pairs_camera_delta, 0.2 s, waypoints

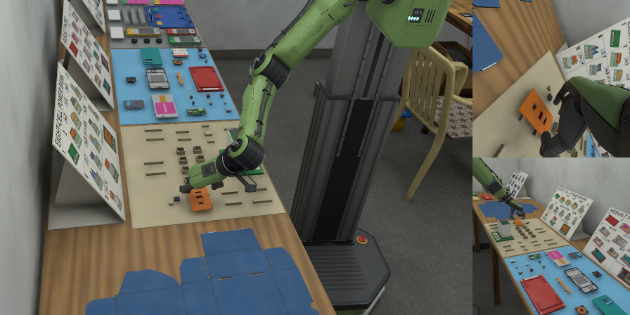R -98 90 1363, -14 38 92, -97 13 -20, 37, tips 15 11 113, 15 83 114, 6 44 74, -10 40 66. Base. Camera 922, 10 -80 -59

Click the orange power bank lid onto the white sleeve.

position x=-4 y=+2 z=-1 rotation rx=-0.2 ry=-0.3 rz=+0.0 grip=+1 thumb thumb_x=+0 thumb_y=+0 thumb_z=+0 index index_x=+0 index_y=+0 index_z=+0 middle middle_x=+0 middle_y=+0 middle_z=+0 ring ring_x=+0 ring_y=+0 ring_z=+0 | base forward=+0 left=+0 turn_left=+0.1
